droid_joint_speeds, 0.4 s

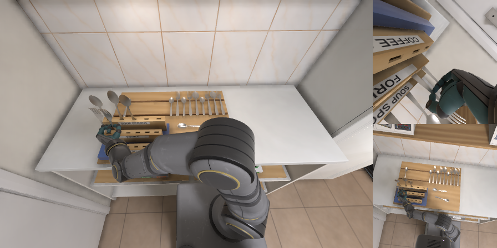R joints -59 17 13 122 45 -55 -120, 357 425 151, 100 -2 -7, 1 100 -4, 0, tips 15 30 91, 15 46 92, 5 37 55. Torso joints 451. Base. Head -2 53. Camera 13 157 595, 60 -2 -80, -3 -100 0

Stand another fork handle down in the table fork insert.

[0.00, -0.01, 0.01, 0.00, 0.03, 0.04, 0.01, 1.00, 0.000, 0.000, 0.000, 0.000, 0.000, 0.000, 0.000, 0.000, 0.000, 0.000, 0.000, 0.000, 0.000, 0.00, 0.00]
